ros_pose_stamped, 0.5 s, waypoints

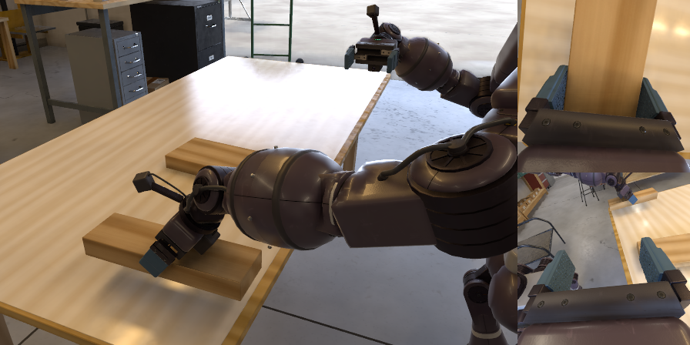R 599 -159 899, 6 99 -15, 100 -7 -3, 94. L 803 451 699, 62 1 -79, 1 -100 0, 88. Camera 426 956 1163, 34 -82 -46, -92 -39 0
right_pose: {position: {x: 0.5986, y: -0.1590, z: 0.8985}, orientation: {x: -0.561, y: -0.509, z: -0.469, w: 0.454}}
right_gripper: {position: 0.0940}
left_pose: {position: {x: 0.8033, y: 0.4515, z: 0.6995}, orientation: {x: -0.945, y: -0.004, z: -0.328, w: 0.003}}
left_gripper: {position: 0.0879}

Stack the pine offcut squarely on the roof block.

right_pose: {position: {x: 0.5986, y: -0.1589, z: 0.8976}, orientation: {x: -0.561, y: -0.509, z: -0.469, w: 0.455}}
left_pose: {position: {x: 0.8373, y: 0.2827, z: 0.7293}, orientation: {x: -0.945, y: 0.009, z: -0.327, w: -0.005}}
left_gripper: {position: 0.0781}
